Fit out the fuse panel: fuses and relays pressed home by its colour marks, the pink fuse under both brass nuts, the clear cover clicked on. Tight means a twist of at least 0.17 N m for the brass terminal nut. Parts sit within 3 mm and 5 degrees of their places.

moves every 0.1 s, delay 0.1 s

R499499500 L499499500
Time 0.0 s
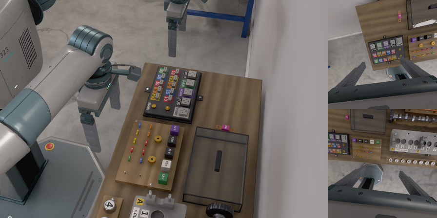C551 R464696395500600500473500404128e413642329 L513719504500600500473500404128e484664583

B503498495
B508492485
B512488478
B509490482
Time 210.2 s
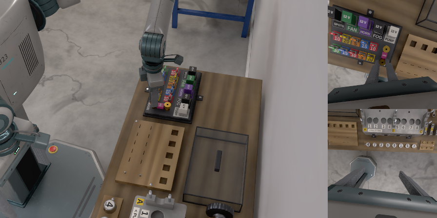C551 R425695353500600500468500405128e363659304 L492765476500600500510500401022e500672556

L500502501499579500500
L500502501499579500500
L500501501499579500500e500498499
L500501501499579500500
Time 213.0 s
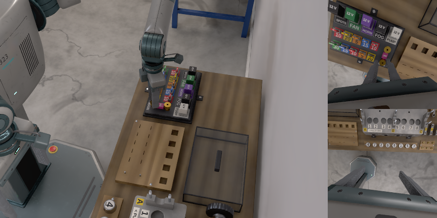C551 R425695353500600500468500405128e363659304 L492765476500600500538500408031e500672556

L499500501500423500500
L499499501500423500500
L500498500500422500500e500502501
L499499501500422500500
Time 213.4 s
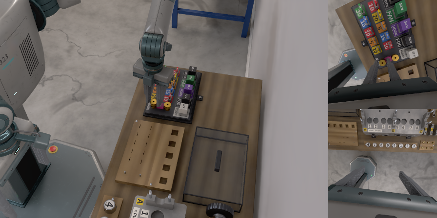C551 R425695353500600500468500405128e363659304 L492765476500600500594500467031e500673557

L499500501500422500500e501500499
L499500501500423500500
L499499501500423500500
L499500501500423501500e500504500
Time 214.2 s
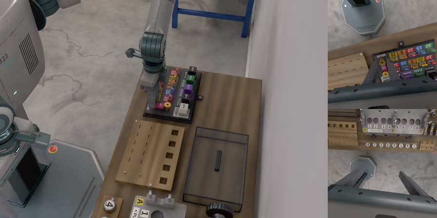C551 R425695353500600500468500405128e363659304 L492765476500600500521500598031e500675558

L499499501500423500500
L499500501500426500500e500502500
L499500501500446500500
L500499501500468500469
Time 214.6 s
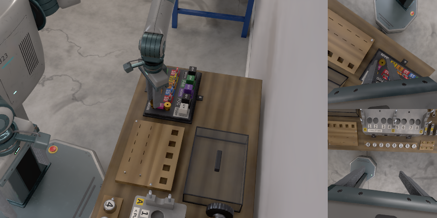C551 R425695353500600500468500405128e363659304 L492765476500600500443500582031e500676558

L499499500
hold
hold
L499499501500502500500
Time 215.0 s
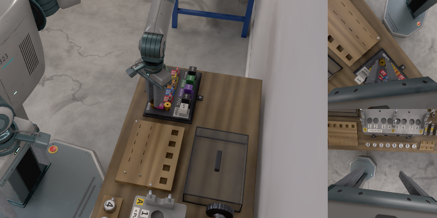C551 R425695353500600500468500405128e363659304 L492765476500600500429500570022e500675557

L499499501500514500500
L499499501500529500500
L499499501500548500500
L499499501500561500500e501498498
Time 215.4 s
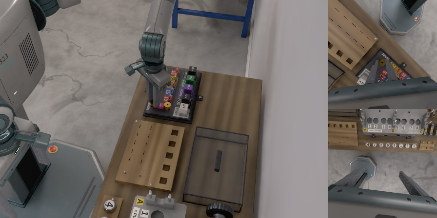C551 R425695353500600500468500405128e363659304 L492765476500600500442500582022e500675557

L499499501500570500500
L499499501500574500500
L499499501500576500500e500497499
L499499501499576500500
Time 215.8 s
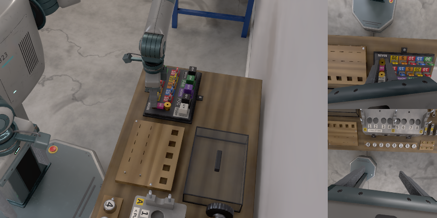C551 R425695353500600500468500405128e363658304 L492765475500600500513500599022e500675557

L499499501499576500500e499496500
L499499501499576500500
L499499502499577500500e500496498
L499499502500577500500
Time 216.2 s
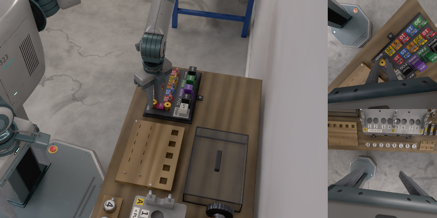C551 R425695353500600500468500405128e363659304 L492765475500600500582500557022e500674557

L499499502500577500500
L499499502500576500500e500498498
L500499502499576500500
L500499502499576500500e500496498
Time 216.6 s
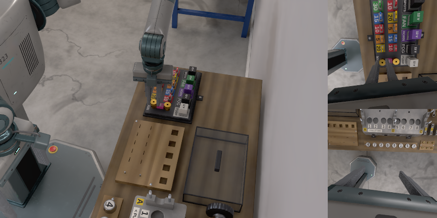C551 R425695353500600500468500405128e363659304 L492765475500600500597500478022e500673557

L500499502499576499500
L500499502499576499500
L500499502499577499500e500497498
L500499501500577499500
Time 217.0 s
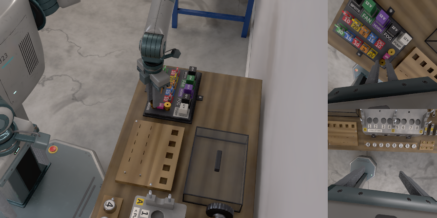C551 R425695353500600500468500405128e363658304 L492765475499600500549500413022e500672557

L500499501499577499500
L500499501499576499500e500498499
L500499501499576499500
L500499501499576500500
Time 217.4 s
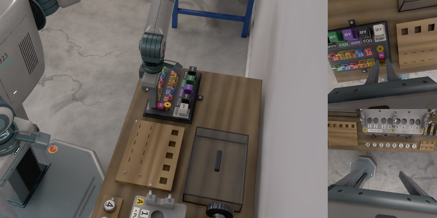C551 R425695353500600500468500405128e363658304 L492765476500600500468500405022e500672556

L500499501499576500500e500498499
L500499501499576500500
L500499501499575500500
L500499501499558500500e499498500
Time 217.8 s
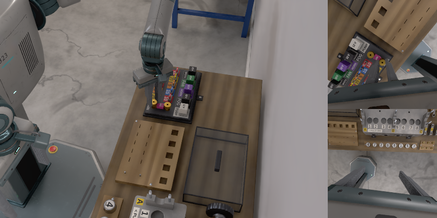C551 R425695353500600500468500405128e363658304 L492766476500600500409500459022e500671556

L500499501499535500500
hold
hold
hold
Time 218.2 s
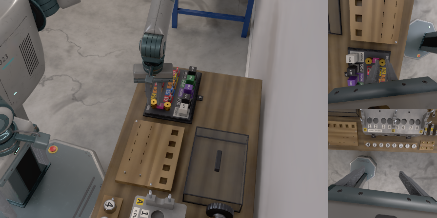C551 R425695353500600500468500405128e363659304 L492766476500600500400500498022e500670556

hold
L500499500500500500510
L500499500500500500509
L499499501500499500500
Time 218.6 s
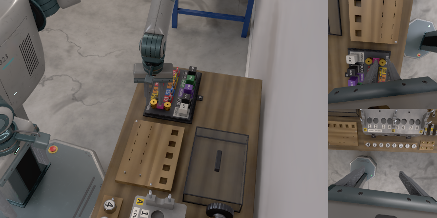C551 R425695353500600500468500405128e363659304 L492765476500600500400500499032e500670556

L499499501500481500500
L499499501500458500500
L499499501500438500500e500501501
L499499501500428500500
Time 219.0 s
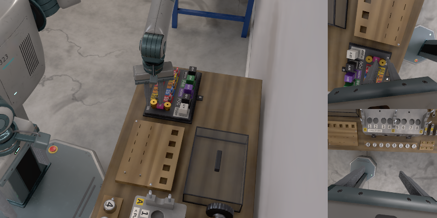C551 R425695353500600500468500405128e363659304 L492765476500600500403500475031e500671556

L499499501500425500500
L499499501500423500500e501503500
L499499501500423500500
L499500501500423500500e501502499
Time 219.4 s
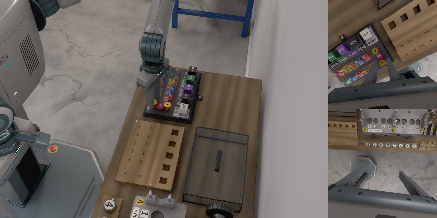C551 R425695353500600500468500405128e363659304 L492765476500600500452500412031e500671556

L499500501500423500500
L499499501500422501500e500502500
L499499501500422501500
L500499501500422501500
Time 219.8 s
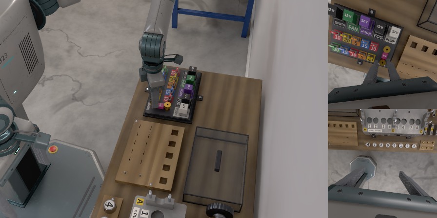C551 R425695353500600500468500405128e363658304 L492765476500600500534500406031e500672556

L500500501500423500500e500503499
L500499500500423500500
L499499500501423500500
L499499500500422500500e500501499
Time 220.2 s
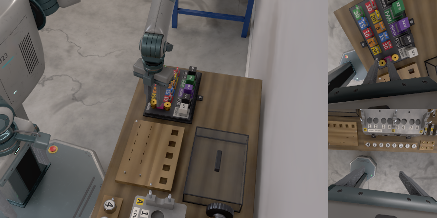C551 R425695353500600500468500405128e363659304 L492765476500600500593500463031e500673557

L499500501500422500500
L499500501500422500500
L499499501500423500500e500503500
L499499501500423500500
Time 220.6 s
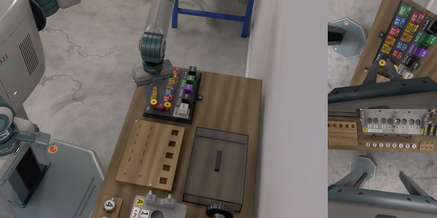C551 R425695353500600500468500405128e363659304 L492765475500600500589500545031e500674557

L499499501500423500500e500502501
L499499501500422501500
L499499501500422501500e500502500
L500499501501422501500
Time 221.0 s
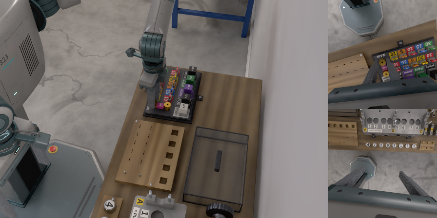C551 R425695353500600500468500405128e363659304 L492765476500600500525501597031e500674557

L500500501501423500500
L500500501501424500500e501503500
L499500501500442500500
L499499501500464500469
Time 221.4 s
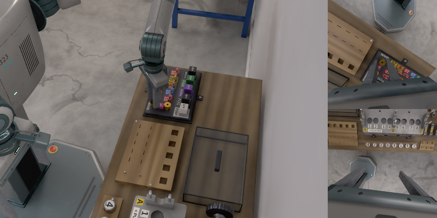C551 R425695353500600500468500405128e363659304 L492765476500600500446500584031e500676557

hold
hold
hold
L499499501500501500500
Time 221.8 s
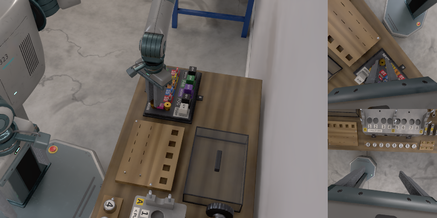C551 R425695353500600500468500405128e363659304 L492765476500600500429500570022e500676558

L499499501500511500500
L499499501500526500500
L499499501500544500500e501497497
L499499501500559500500
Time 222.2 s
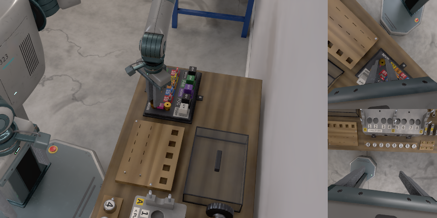C551 R425695353500600500468500405128e363659304 L492765476500600500440500580022e500676558

L499499501499569500500
L499499501499573500500e500497498
L499499501499575500500
L499499501499576500500
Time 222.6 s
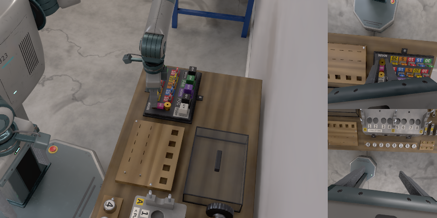C551 R425695353500600500468500405128e363658304 L492765475500600500509500600022e500675557

L499499501499576500500e500497498
L499499501499576500500
L499499501499576500500
L499499501499577500500e500497499
